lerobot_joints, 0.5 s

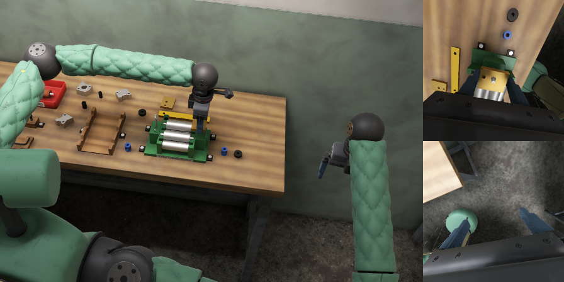R joints -59 85 86 109 96 -116 15, 510 -714 235, 0 0 -100, 0 -100 0, 110. L joints 100 4 -91 89 100 -90 2, 696 -253 127, 0 0 -100, -99 -13 0, 58. Torso joints 547. Base. Camera -305 -482 1228, 64 12 -76, 25 -97 6
{"right_j1.pos": -58.7, "right_j2.pos": 84.6, "right_j3.pos": 85.6, "right_j4.pos": 108.5, "right_j5.pos": 95.8, "right_j6.pos": -116.0, "right_j7.pos": 14.6, "right_grip.pos": 100, "left_j1.pos": 100.2, "left_j2.pos": 4.4, "left_j3.pos": -90.5, "left_j4.pos": 89.0, "left_j5.pos": 99.8, "left_j6.pos": -90.2, "left_j7.pos": 2.0, "left_grip.pos": 53, "t1.pos": 547.3, "forward.pos": 0.0, "left.pos": 0.0, "turn_left.pos": 0.0}

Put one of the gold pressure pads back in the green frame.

{"right_j1.pos": -58.7, "right_j2.pos": 84.6, "right_j3.pos": 85.6, "right_j4.pos": 108.6, "right_j5.pos": 95.8, "right_j6.pos": -115.9, "right_j7.pos": 14.6, "right_grip.pos": 100, "left_j1.pos": 99.6, "left_j2.pos": 4.5, "left_j3.pos": -91.8, "left_j4.pos": 89.3, "left_j5.pos": 99.3, "left_j6.pos": -88.8, "left_j7.pos": 2.1, "left_grip.pos": 43, "t1.pos": 548.3, "forward.pos": 0.0, "left.pos": 0.0, "turn_left.pos": 0.0}
